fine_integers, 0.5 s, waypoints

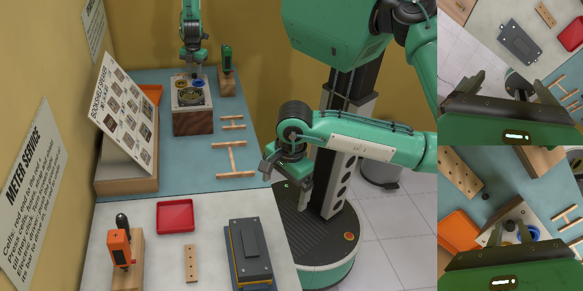R 265 -520 147, 1 -1 -100, -49 87 -1, 34. L 549 291 292, 0 0 -100, 0 -100 0, 110. Base. Camera 1039 686 963, -45 -61 -65, -80 61 -1
26505,-51976,14731,-7955,30351,-107,3430,54871,29058,29202,31410,11,-42,11000,0,0,0

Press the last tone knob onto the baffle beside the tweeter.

26490,-52133,16635,-6871,30751,-180,3431,54891,29027,29189,31396,10,-37,11000,6,-14,-1
